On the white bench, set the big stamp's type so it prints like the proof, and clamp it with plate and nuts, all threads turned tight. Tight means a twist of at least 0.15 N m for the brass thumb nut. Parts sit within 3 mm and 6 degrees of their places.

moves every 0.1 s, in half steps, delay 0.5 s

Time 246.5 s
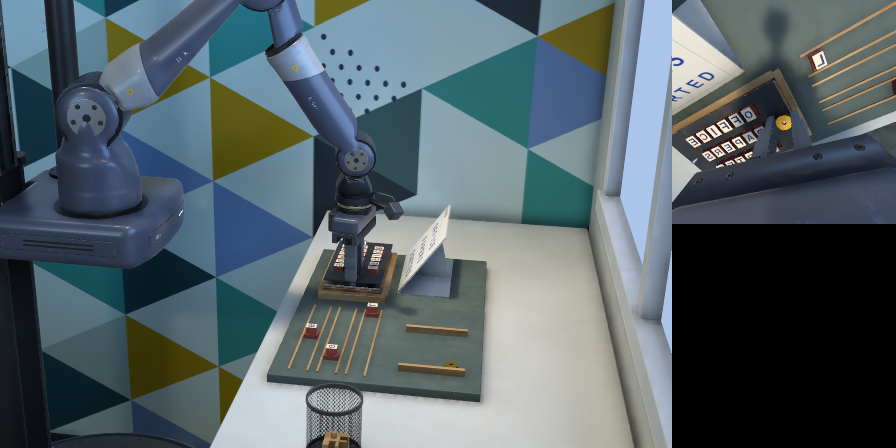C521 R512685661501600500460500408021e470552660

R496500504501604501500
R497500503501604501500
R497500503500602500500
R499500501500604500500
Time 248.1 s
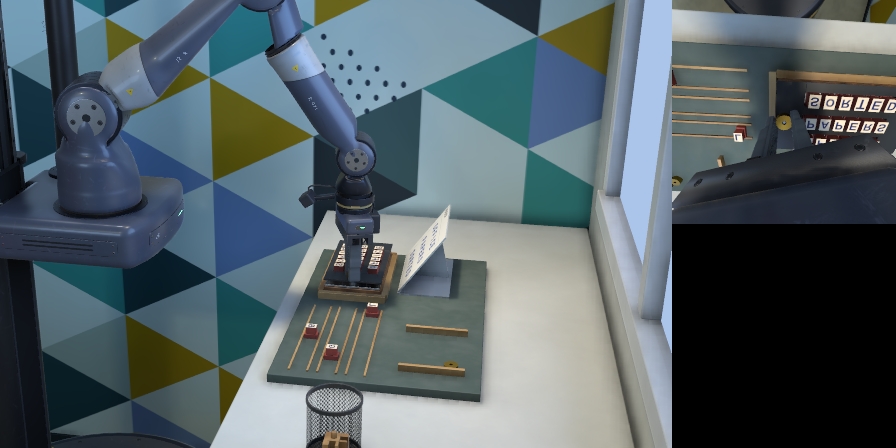C521 R511685661500600499479500598021e471553661

R500498500500454500500
R497498500501412499500
R496498499501390499500
R497498500500390500500
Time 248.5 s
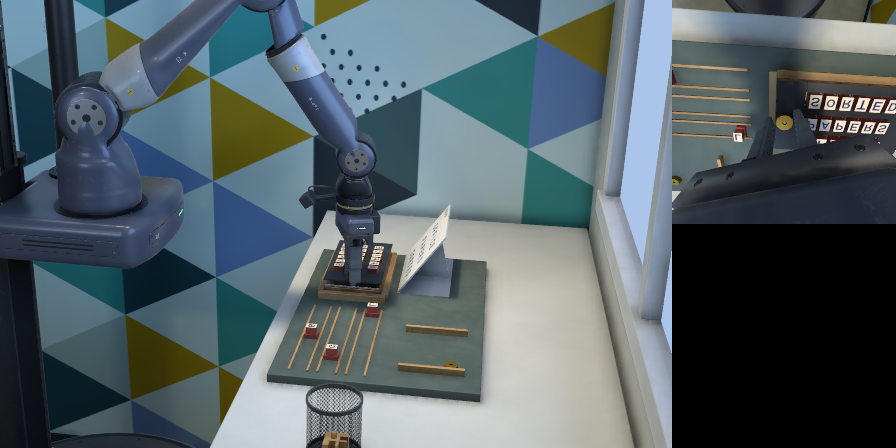C521 R511685661500600499479501598029e471553661

R497498500500390500500
R497498500500388500500
R499498499500386500500
R499500499500388500500
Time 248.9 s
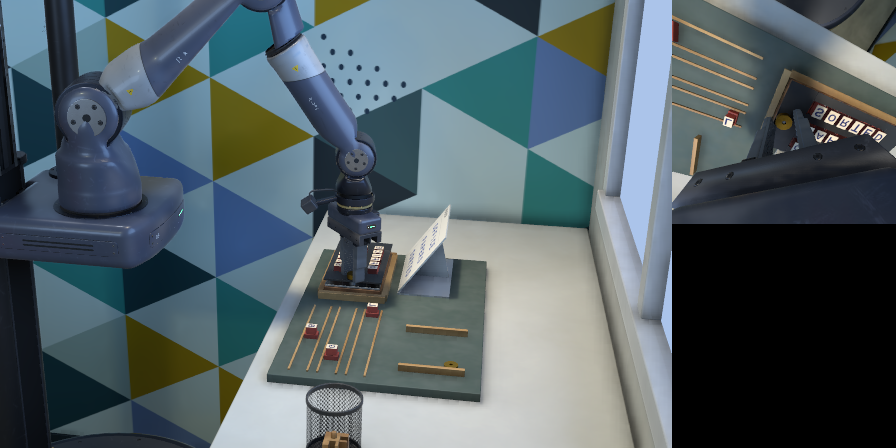C521 R511685661500600500438500579029e471553661

R499500499501390501500
R499500499501390501500
R499498499501388499500
R497498500501390499500
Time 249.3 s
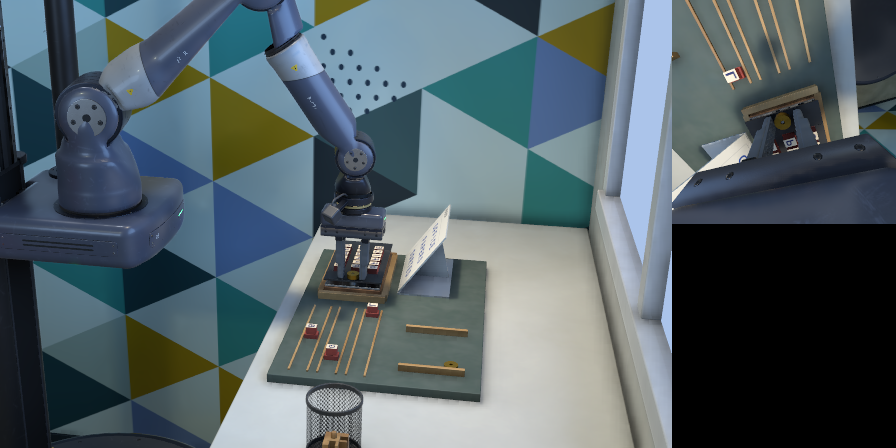C521 R511685661500600499400500507029e470552661

R497498500500388500500
R499500499500388500500
R500498500500388500500
R499498499500388500500
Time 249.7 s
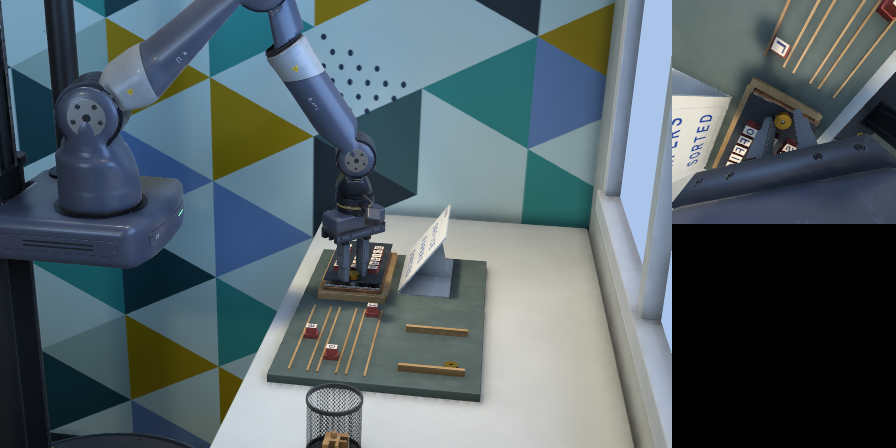C521 R511685661500600500429500430029e471553660

R499498499500390500500
R499500499500388500500
R497500500501386499500
R497498500503390500500
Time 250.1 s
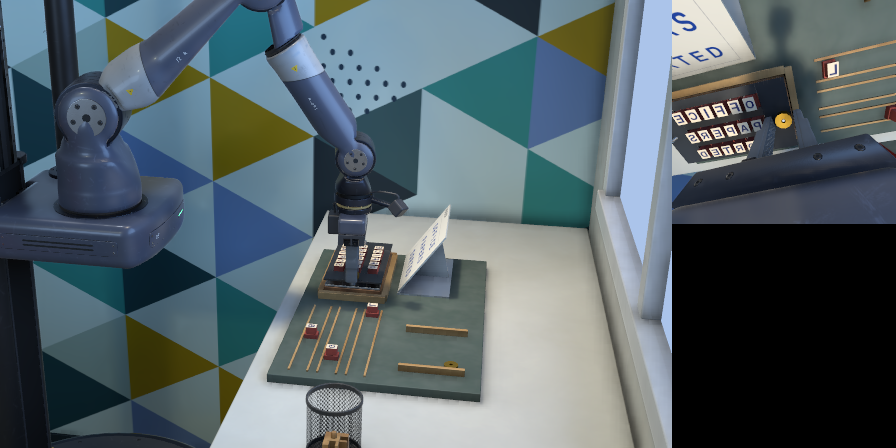C521 R511685661500600500505500400029e470553660

R499498499500390500500
R499498499500390500500
R499498499500390500500
R499498499501388499500
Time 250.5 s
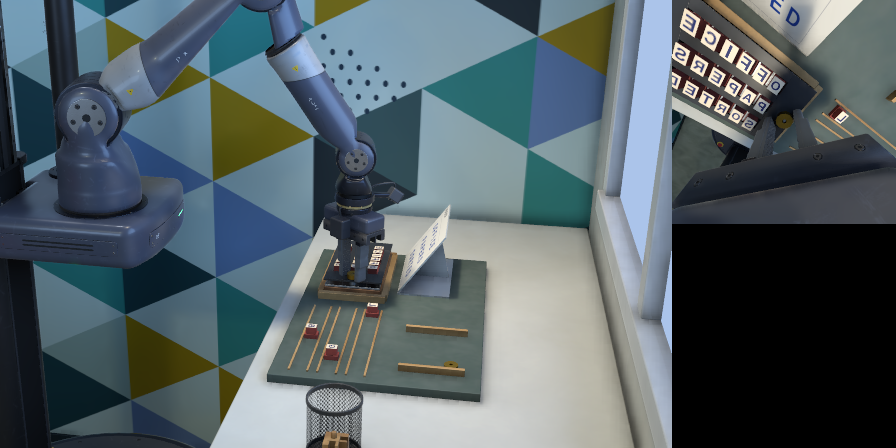C521 R511685661500600500578500437029e471553661

R500498500501388499500
R499498499500388500500
R499500499500388500500
R497500500501394499481
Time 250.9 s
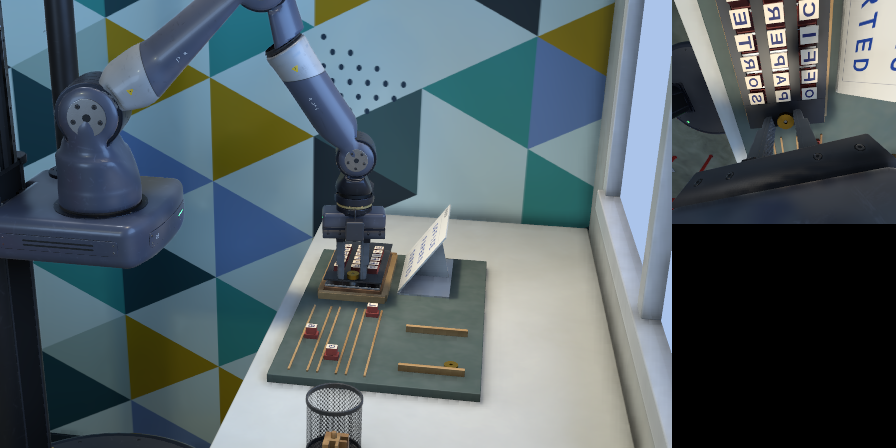C521 R511685661499600500599501516029e471553660

R497498500501434499500
R499498499500476500500
hold
hold
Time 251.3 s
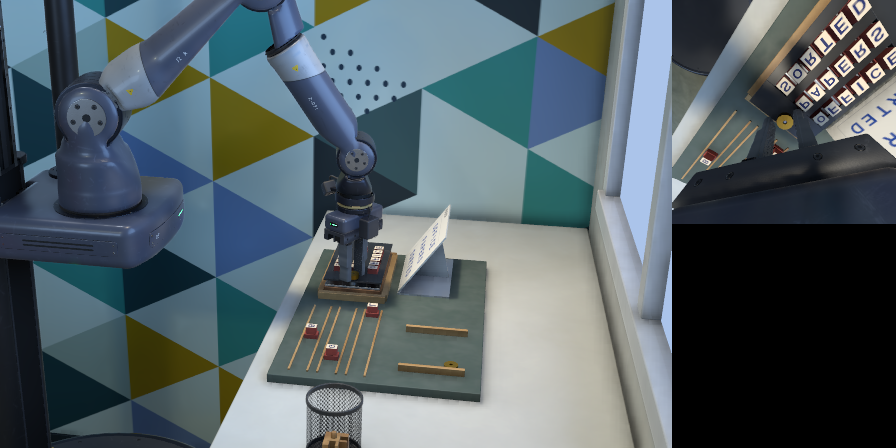C521 R511685661499600500554501584029e470553661

hold
R499498499500544500500
R499498499500588500500
R499498499499604501500
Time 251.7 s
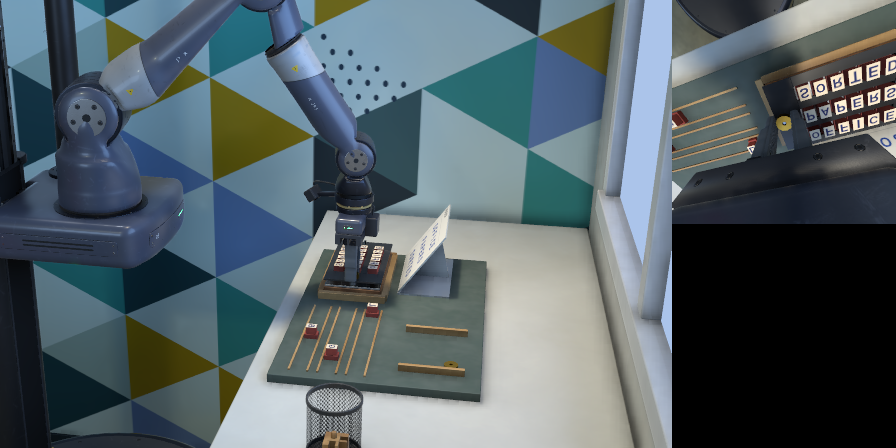C521 R511685661500600500517500599021e471553661

R499498499499604501500
R497498497499604501500
R497498497499604501500
R497498497499604501500
R497498497499604501500
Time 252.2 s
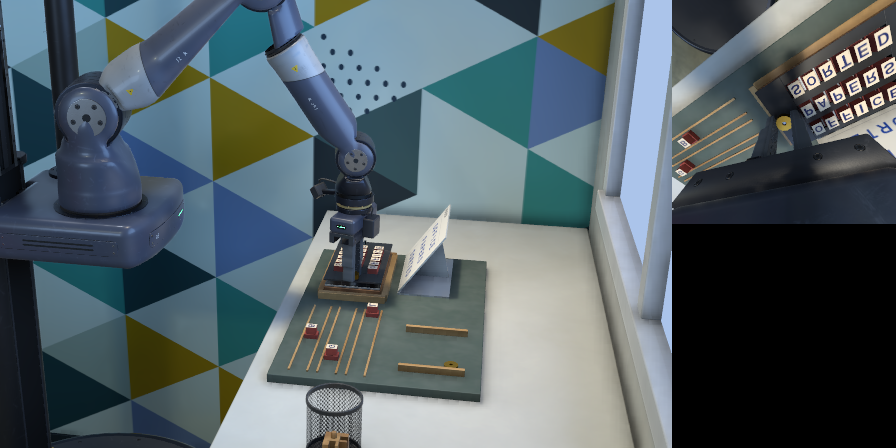C521 R511685661500600500547500588021e471553660

R494498497499602501500
R494498497500604503500
R494498497500604503500
R494498497500604503500
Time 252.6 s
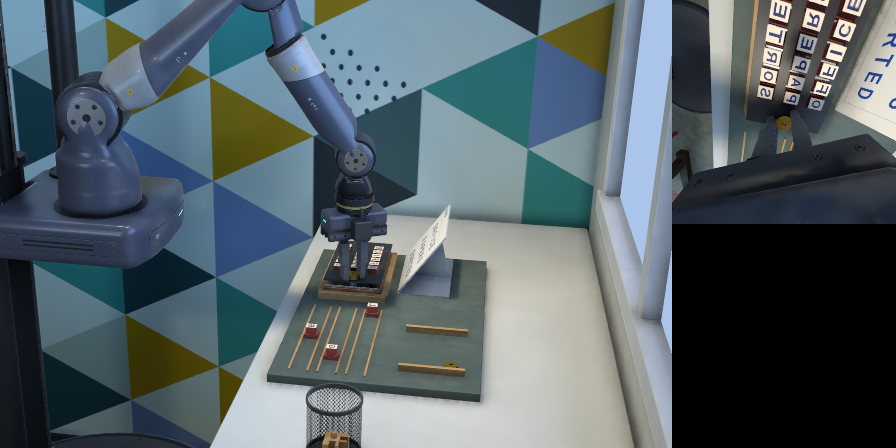C521 R511685661500600500596500529021e471553660

R493498499500606503500
R493498499500604503500
R493498499500604503500
R492498500501606501500
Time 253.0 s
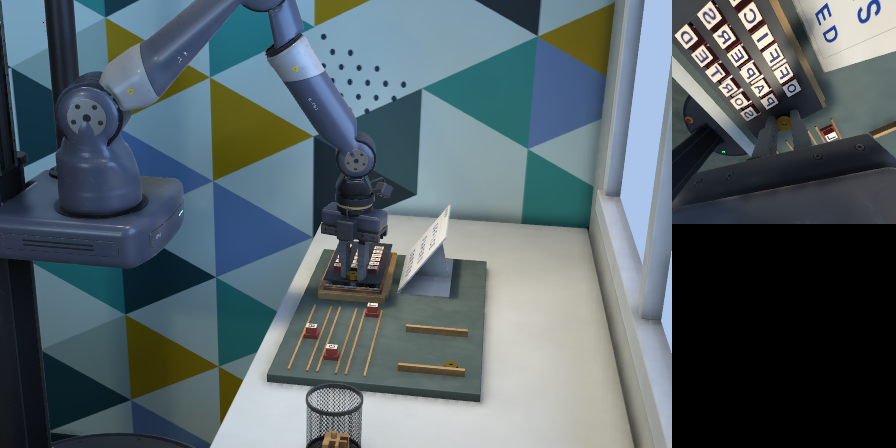C521 R512685661501600500588499452021e471553660

R492498500501604501500
R492498500501604501500
R493498501501604501500
R493498501501604501500
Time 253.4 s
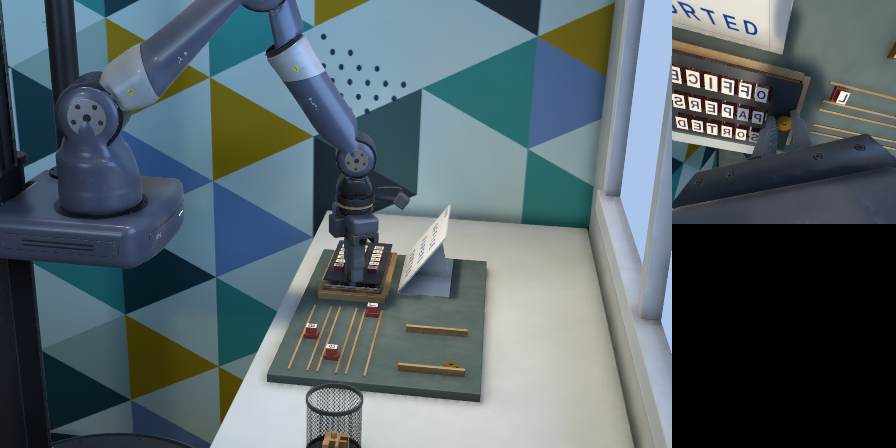C521 R512685661501600500529500404021e471553660

R493498501501604501500
R494498503501604501500
R494498503501604501500
R494498503501604501500
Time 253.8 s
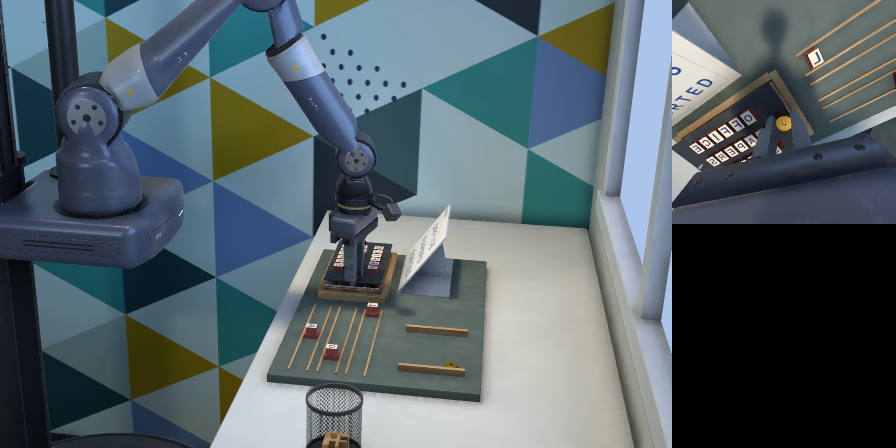C521 R512685661501600499452500412021e471553660

R494498503500606500500
R494498503500604500500
R497498503500604500500
R497498503500604500500
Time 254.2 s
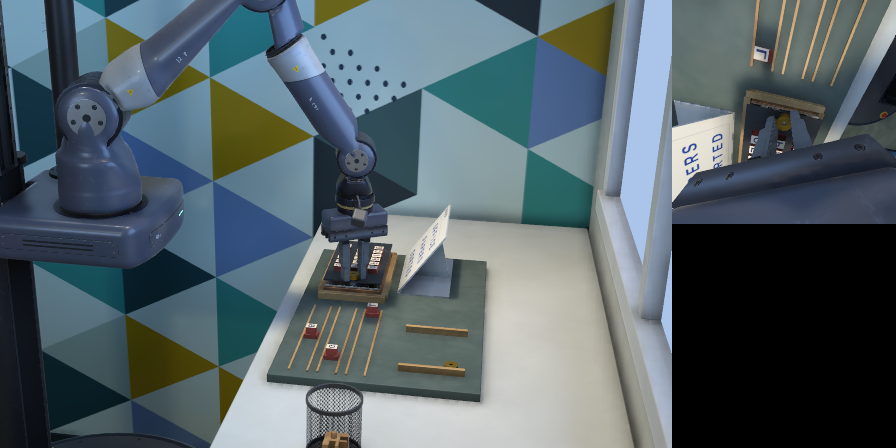C521 R512685660500600499404500472021e471553660

R497498503500604500500
R499498501500598500500
R499498501500560500500
R499498501500520500500
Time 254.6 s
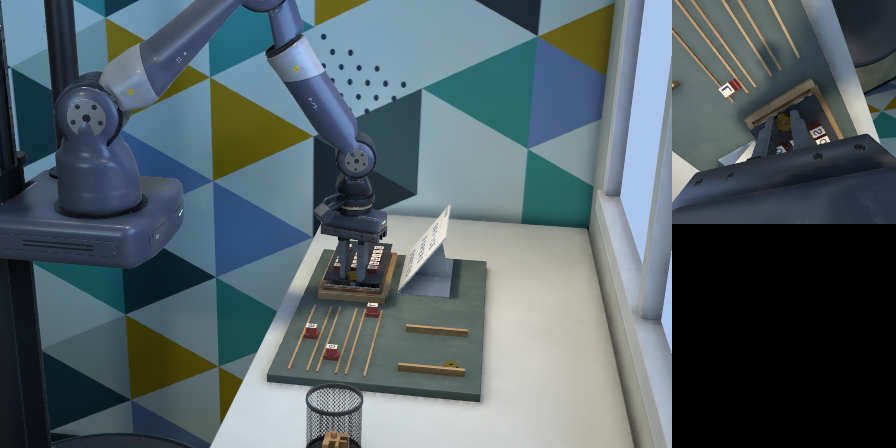C521 R511685661500600499412500548021e471553660

R500498500500504500500
hold
R500498500500500500510
R500498500500498500508
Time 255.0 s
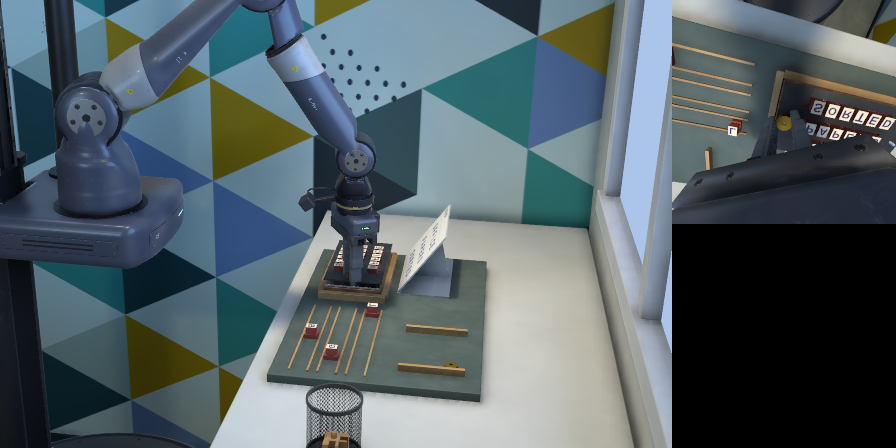C521 R511685661500600500471500596021e471553661

R497498500
hold
R499498499500492500500
R499498499500454500500
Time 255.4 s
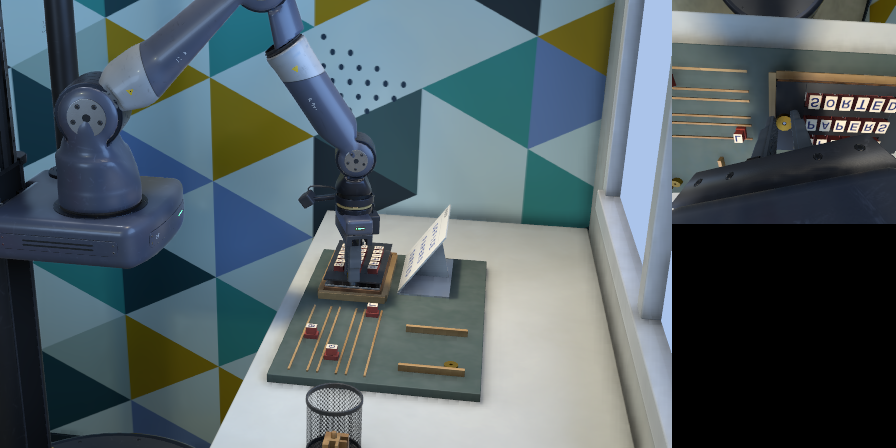C521 R511685661500600500480500598021e471553661

R499500499500412500500
R497500500501392499500
R497498500501388499500
R499498499500388500500
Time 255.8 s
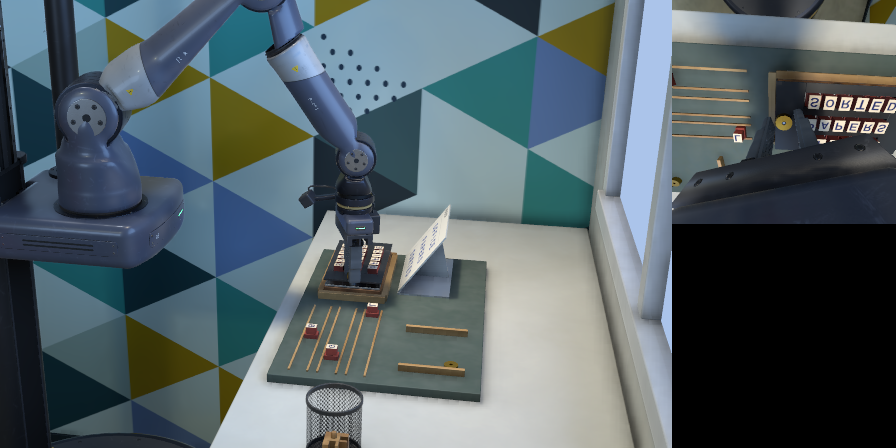C521 R511685661500600500479500598029e471553661

R499498499500388500500
R499500499500390500500
R499498499501390499500
R499498501503390500500
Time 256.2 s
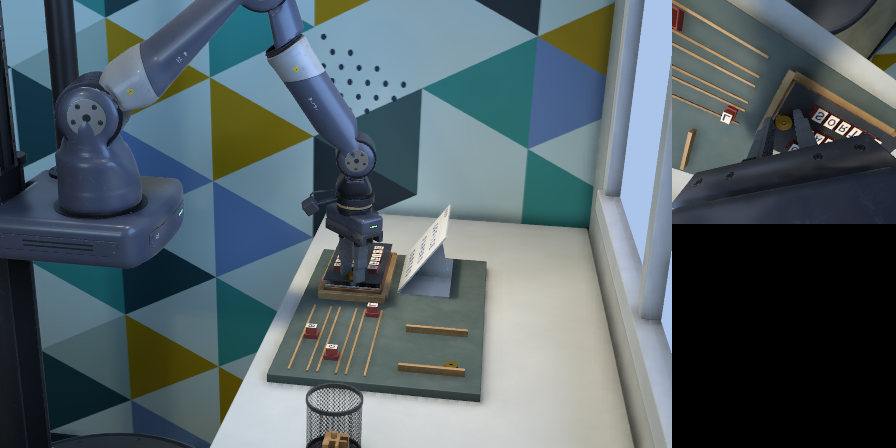C521 R511685661500600500431500573029e471553661

R499498499500390500500
R499500499500386500500
R497500500500386500500
R499498499500388500500
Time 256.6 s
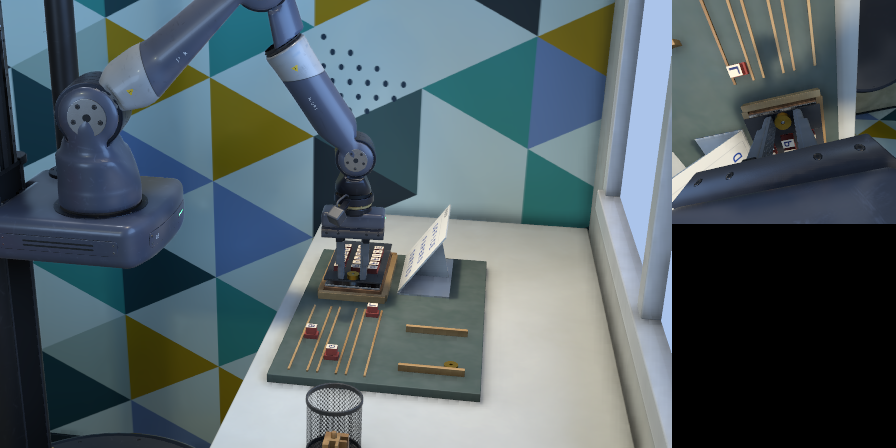C521 R511685661500600499400500497029e471553661

R499498499500390500500
R499498499500390500500
R497500500500388500500
R497498500501388499500
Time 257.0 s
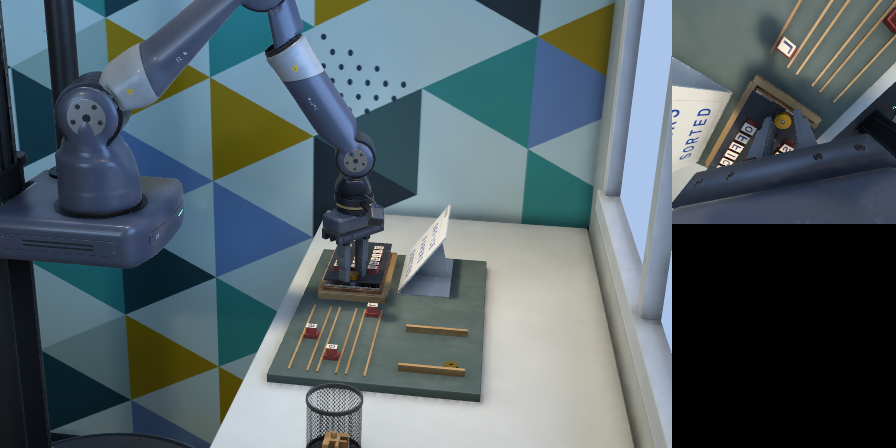C521 R511685661500600500436500424029e471553660

R499498499503388500500
R499498499500388500500
R499500499500388500500
R499498499500388500500
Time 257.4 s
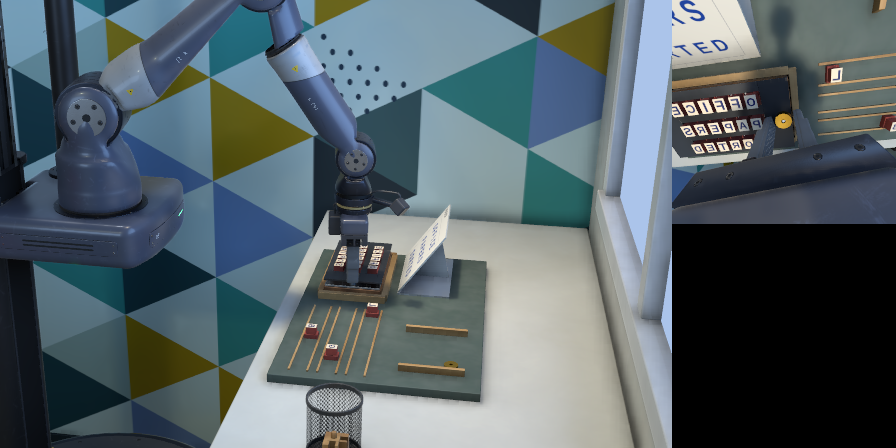C521 R511685661500600500514500401029e471553660

R499498499500388500500
R499498501501388499500
R499500501501390499500
R499500499500390500500
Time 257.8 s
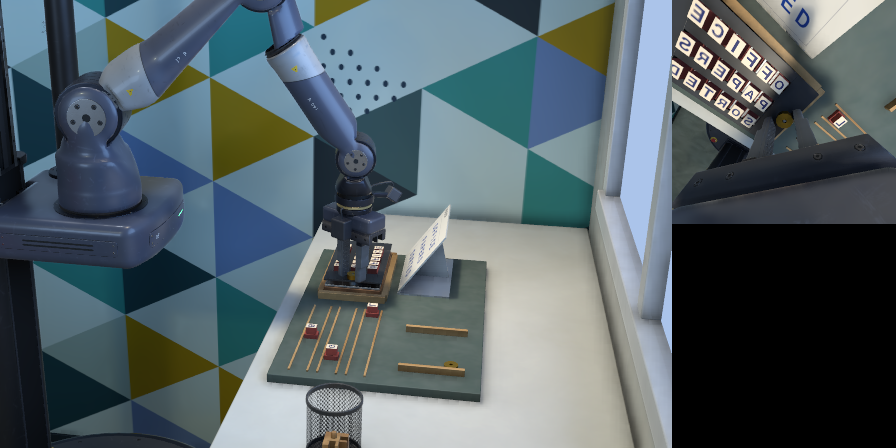C521 R511685661500600500583500444029e471553660

R499498499500388500500
R499498499501388499500
R499498499501398499481
R499498499500436500500
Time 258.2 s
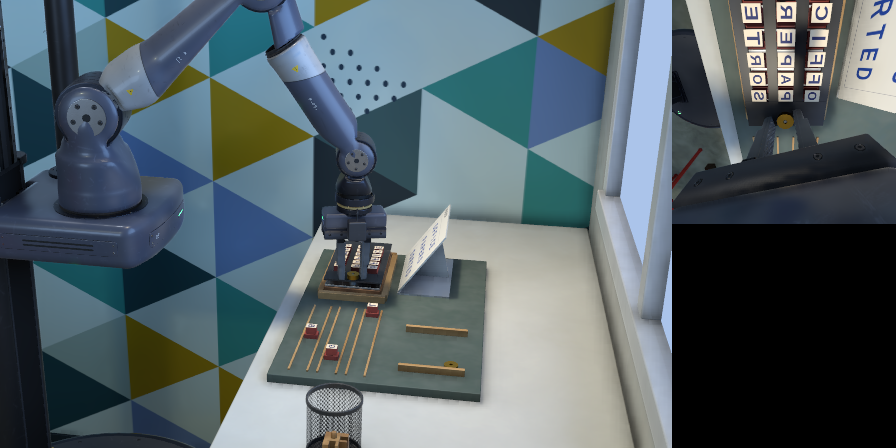C521 R511685661500600500597500526029e471553660

R497498500500476500500
hold
hold
hold
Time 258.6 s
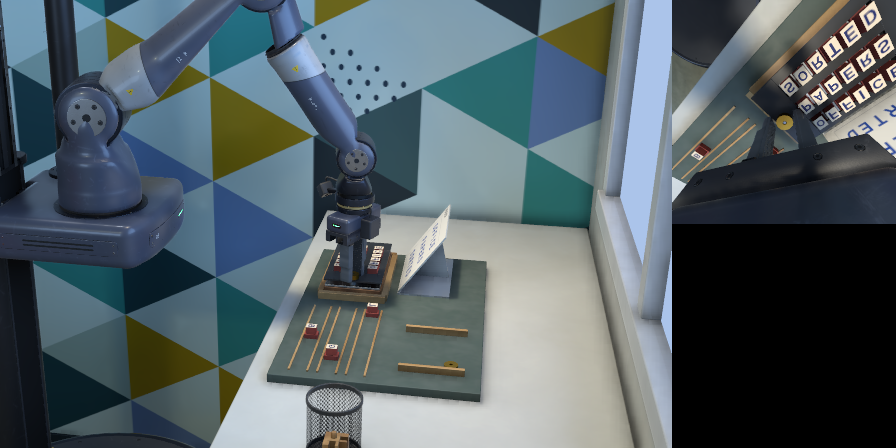C521 R511685661500600500545500589029e471553661

R497500500500544500500
R497500500500588500500
R497500500500604500500
R499500499500604500500
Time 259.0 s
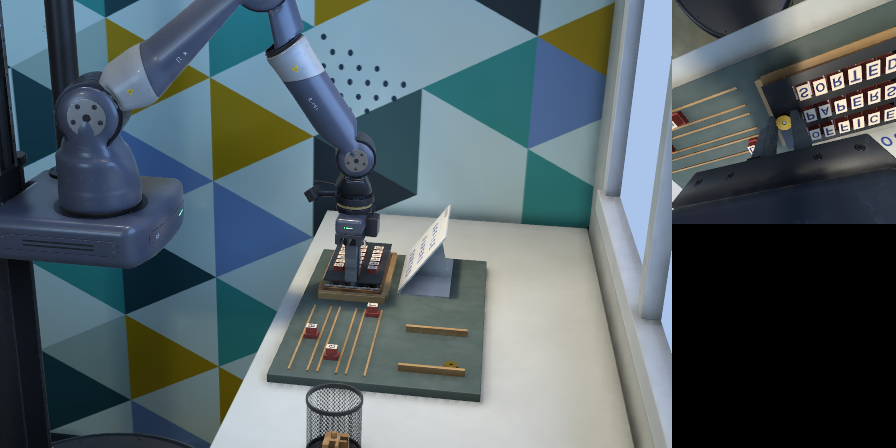C521 R511685661500600500518500598021e471553660

R497500497499604501500
R497500497499604501500
R496500499499604501500
R496500499499604501500
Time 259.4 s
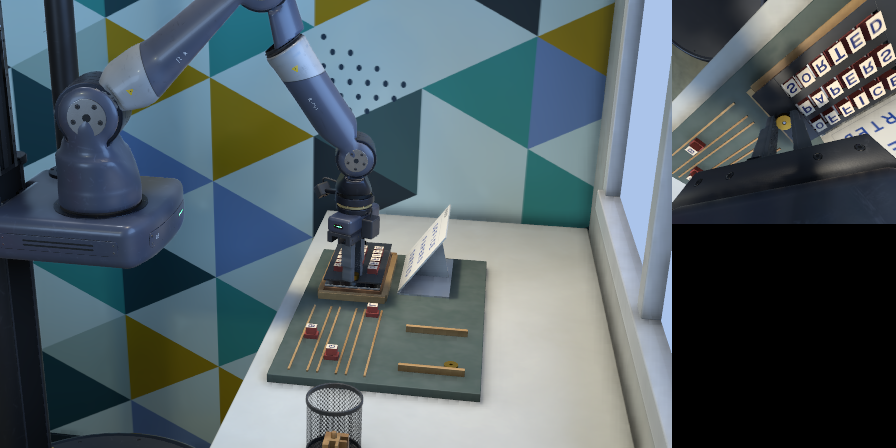C521 R511685661500600500556500583021e471553660

R496500499499604501500
R494500497499606501500
R494500497500604503500
R494500497500604503500
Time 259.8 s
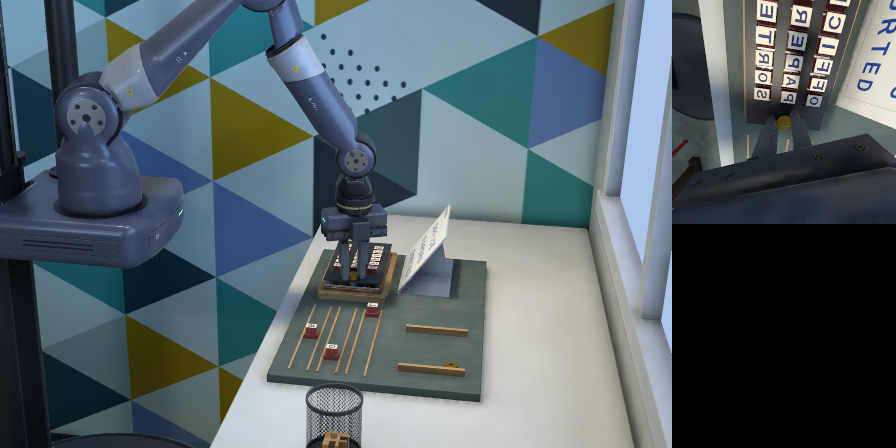C521 R511685661500600500598500519021e471553660

R493500499500602503500
R493500499500606503500
R493500499500606503500
R493500499501604501500
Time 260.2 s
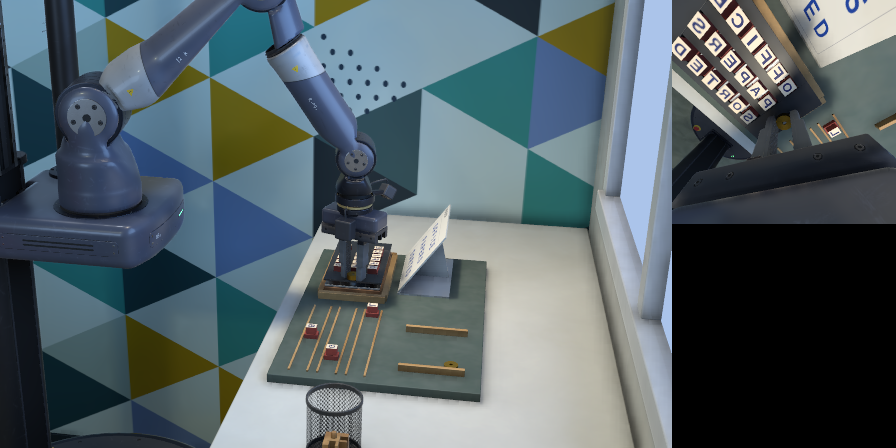C521 R512685661501600500582500443021e471553661

R492500500501604501500
R493500501501604501500
R493500501501602501500
R493500501501604501500
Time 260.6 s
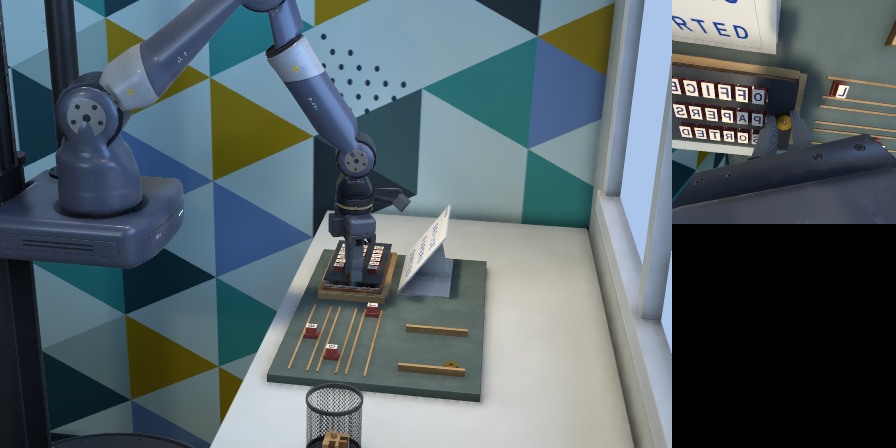C521 R512685661501600500518500402021e471553661

R493500501501604501500
R493500501501604501500
R494500503501602501500
R494500503501600501500
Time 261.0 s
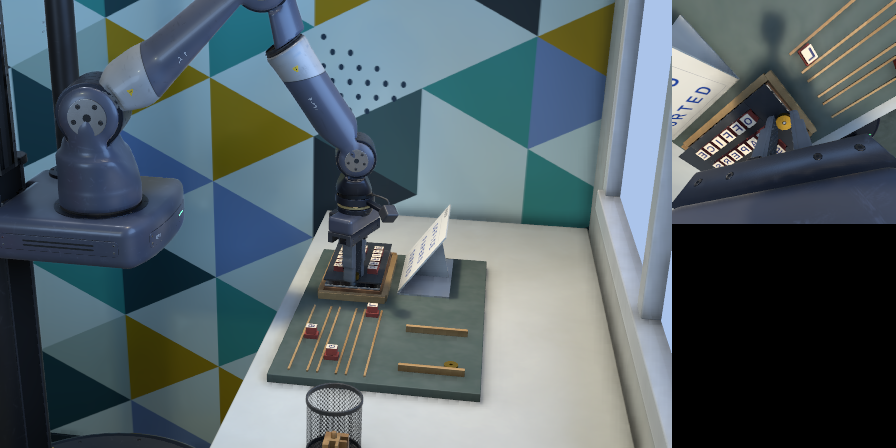C521 R512685661501600499443500418021e471553661

R494500503503574500500
R496500501501548499500
R496500501500536500500
R496500501500536500500
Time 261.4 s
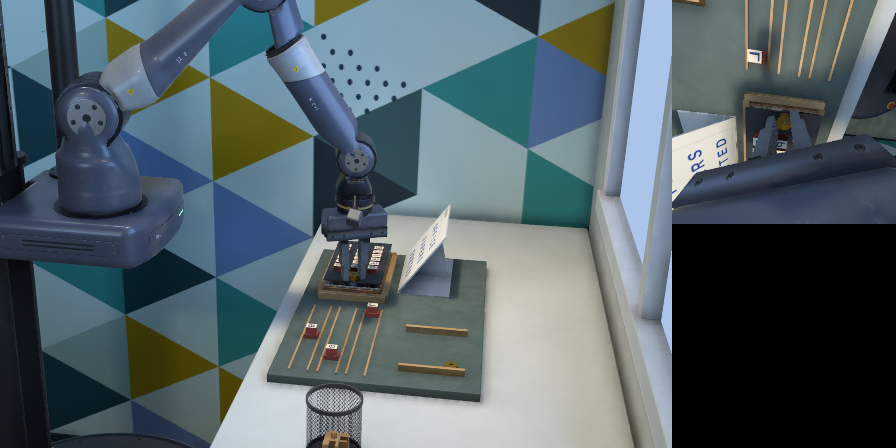C521 R511685661500600499402500482021e471553661

R496500501500536500500
R497500503500538500500
R497500503500562500500
R497500503500588500500
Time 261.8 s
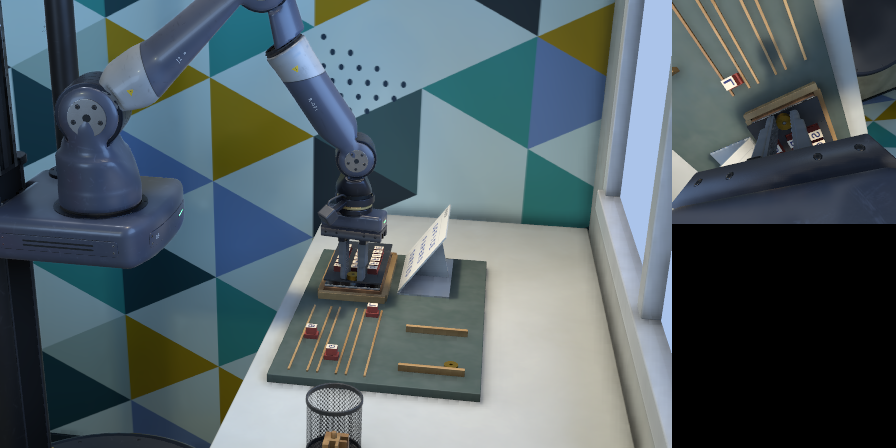C521 R511686661500600499405500531021e471553660

R497500503500600500500
R497500503500596500500
R497500500500560500500
R497500500500522500500
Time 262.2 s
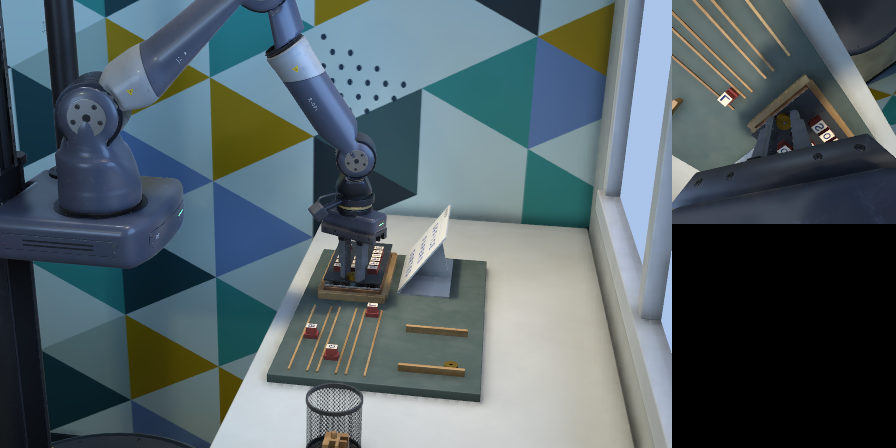C521 R511686661500600499419500559021e471553660

hold
hold
R497500500500500500510
R497500500500500500508
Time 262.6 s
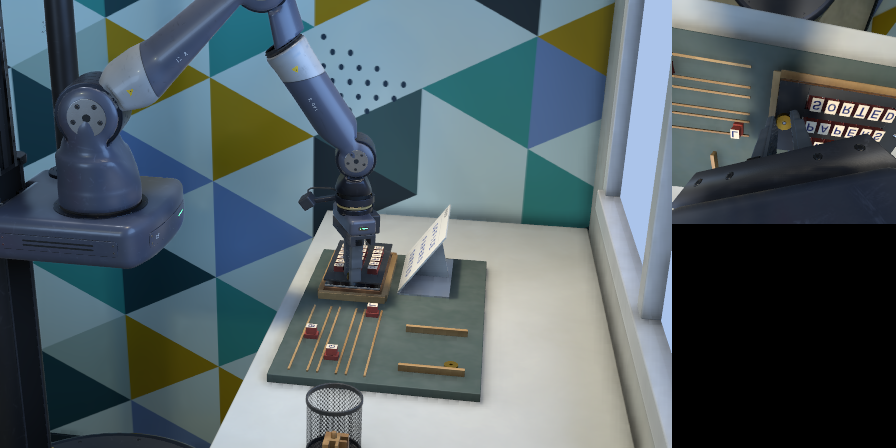C521 R511686661500600500475500597021e471553660

hold
hold
R500500500500492500500
R500500500500458500500
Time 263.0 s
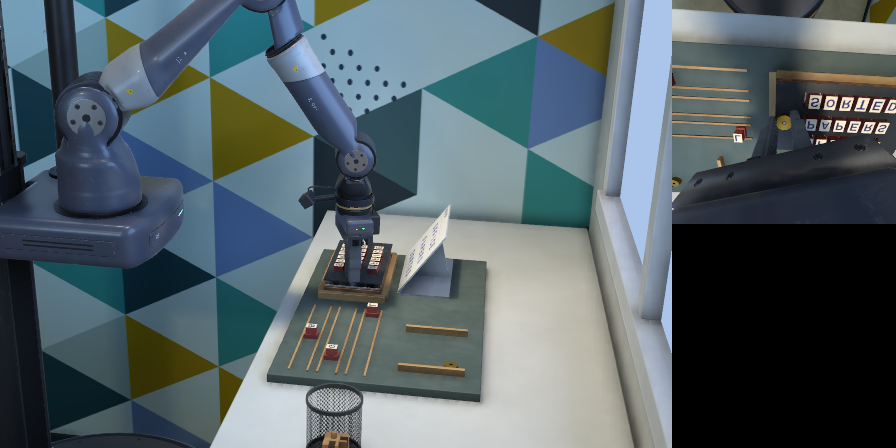C521 R511686661500600500479500598021e471553660

R500500500500422500500
R497500500500406500500
R496500499500410500482
R496500499500442500500
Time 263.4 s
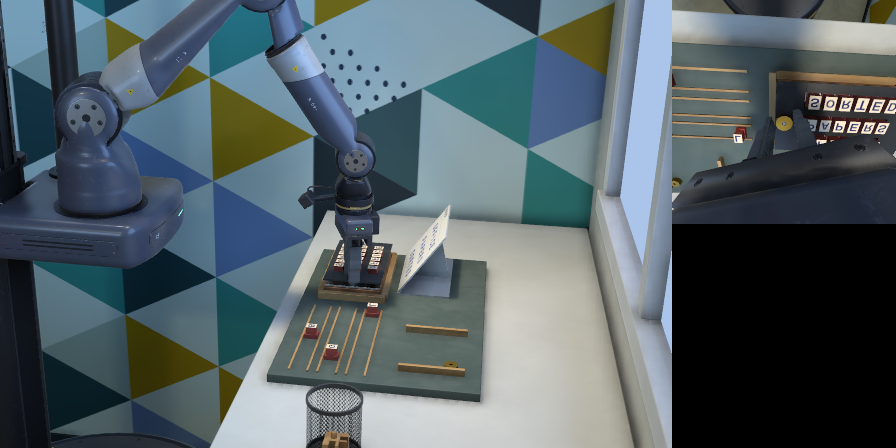C521 R511686661500600500479500598029e471553660

R499500499500480500500
hold
hold
hold
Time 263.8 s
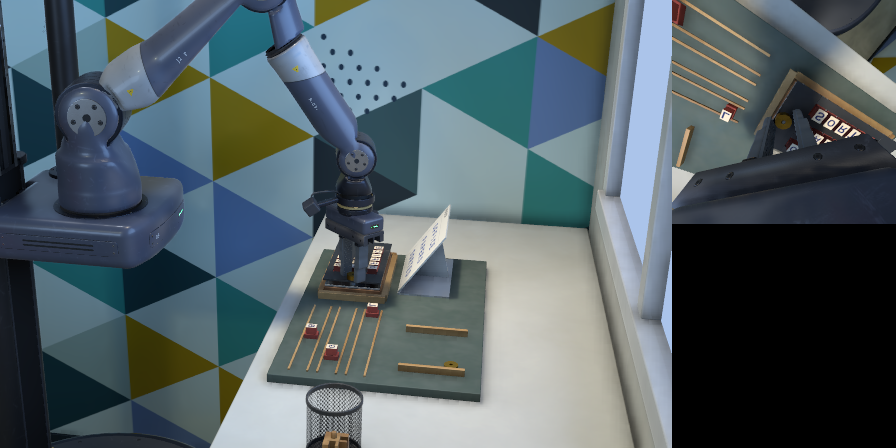C521 R511686661500600500430500571029e471553661

R496500499500528500500
R496500499500554500500
R496500499500564500500
R496500499500562500500
R496500499500540500500
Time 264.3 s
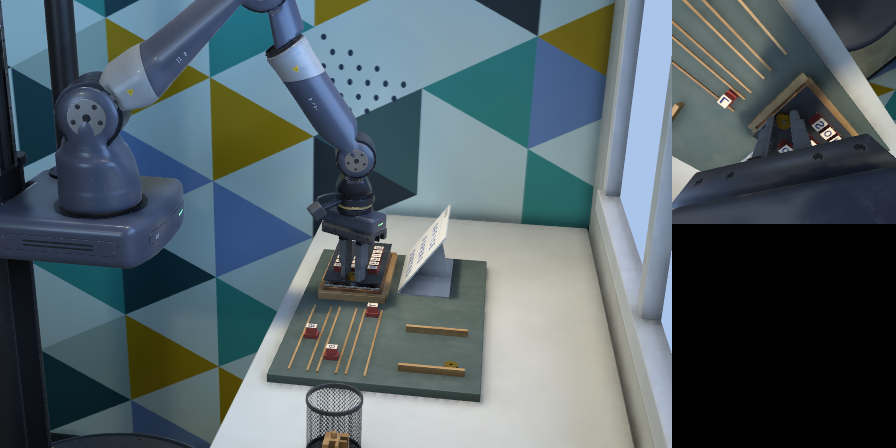C521 R511686661500600499419501558020e471553661

R499498499500492500500
hold
hold
hold
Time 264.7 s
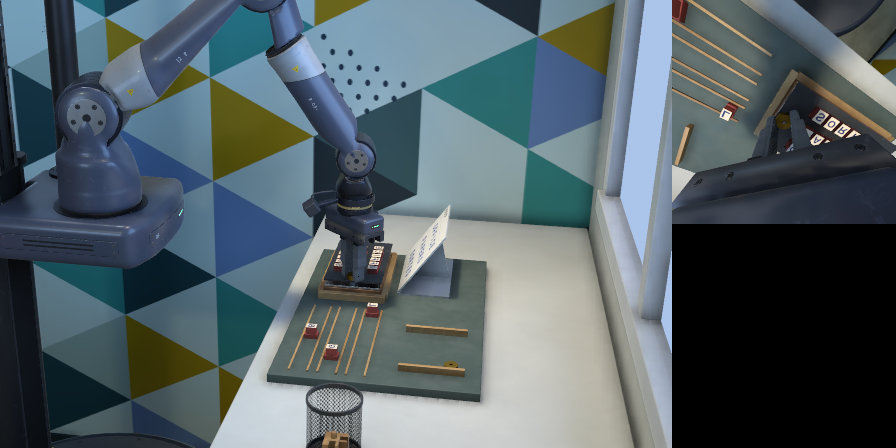C521 R511686661500600500439501579020e471553661

hold
R499498499500502500510
R499498499500502500509
hold
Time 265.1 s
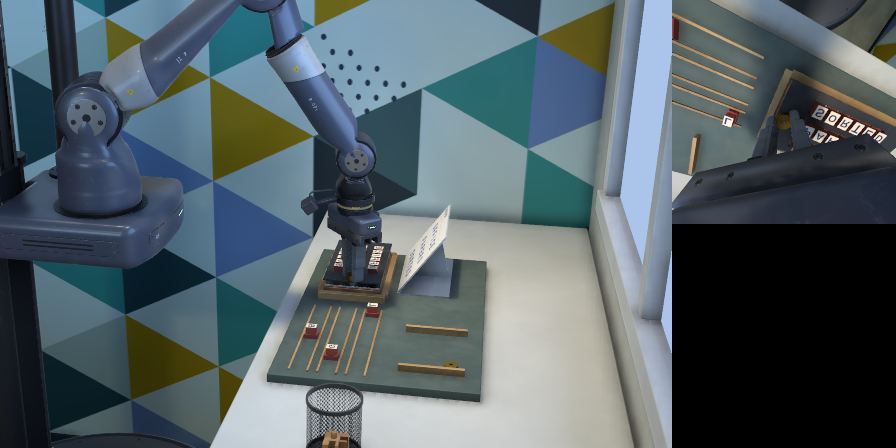C521 R511686661500600500445501584020e471553661

hold
hold
R499484499500496500500
R501468496500490500500
R512470476501458499500
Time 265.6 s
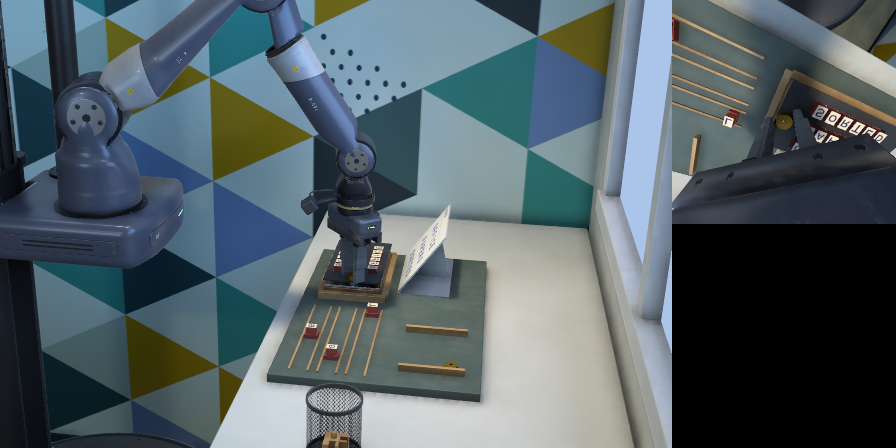C521 R511685661500600500446500584029e471553661

R526486450501420499500
R535496436500400500500
R537498433500394500500
R539498432501392499500
R539500432501390499500
